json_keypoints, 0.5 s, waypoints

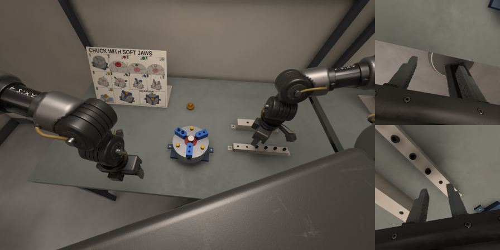R 339 -400 924, 0 0 -100, -61 80 0, 32. L 332 120 973, 0 0 -100, -38 -92 0, 69. Base. Head -17 56. Camera 118 -22 1510, 54 -17 -82, -30 -95 0
{"right": {"points": [338.4, -400.1, 1044.3, 354.8, -420.3, 924.3, 323.1, -378.7, 924.3]}, "left": {"points": [331.7, 120.6, 1093.1, 314.9, 79.0, 973.1, 349.2, 161.6, 973.1]}, "base": [0.0, 0.0, 0.000], "head": [-0.301, 0.970]}

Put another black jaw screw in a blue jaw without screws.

{"right": {"points": [327.5, -426.8, 1026.9, 343.7, -447.6, 906.9, 312.1, -405.9, 906.8]}, "left": {"points": [331.8, 121.0, 1092.9, 315.0, 79.4, 973.0, 349.3, 162.1, 972.9]}}
